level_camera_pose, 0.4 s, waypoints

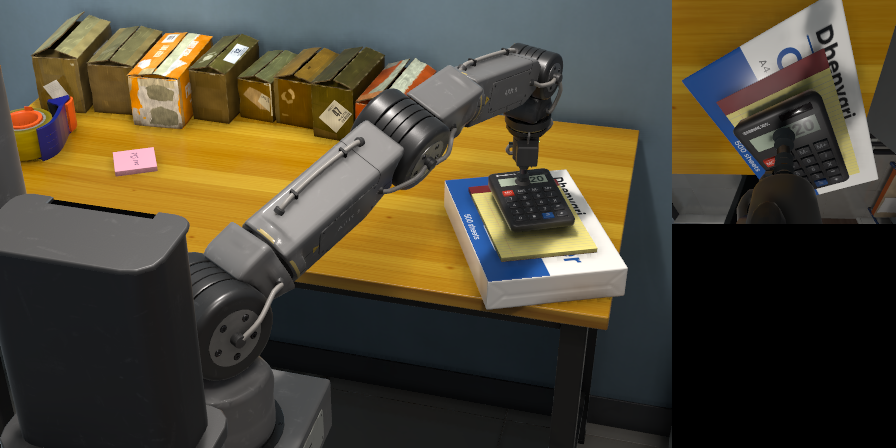R 271 901 1535, 1 100 8, 100 0 -7, 0. Base. Camera 1001, -1 54 84, 100 3 0
R568725634501600508600500493000 B500500500

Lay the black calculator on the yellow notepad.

R568730634501600507600500494000
